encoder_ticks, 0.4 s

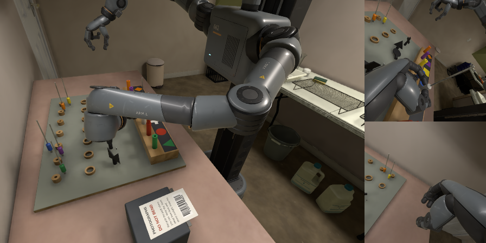R joints 82 104 -83 103 -91 50 -151, 559 -368 1026, 0 0 -100, 99 -11 0, 35, tips 17 21 124, 26 73 125, 6 72 125, -13 40 67. L joints 60 46 -61 75 142 -88 2, 469 58 940, -94 -23 -24, -30 90 32, 1, tips 17 -32 107, 25 -55 109, 6 -44 65, -14 -43 58. Torso joints 628. Base. Camera 621 606 1315, -40 -69 -60, -90 43 10
2977,3230,1099,3225,1010,2618,328,35,17,21,124,26,73,125,6,72,125,-13,40,67,2733,2569,1358,2896,3667,1042,2069,1,17,-32,107,25,-55,109,6,-44,65,-14,-43,58,628,0,0,2048

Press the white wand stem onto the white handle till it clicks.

2977,3230,1099,3225,1010,2617,327,35,17,21,124,26,73,125,6,72,125,-13,40,66,2725,2559,1356,2885,3658,1042,2060,0,18,-35,106,25,-50,106,6,-44,65,-13,-43,58,628,0,0,2048
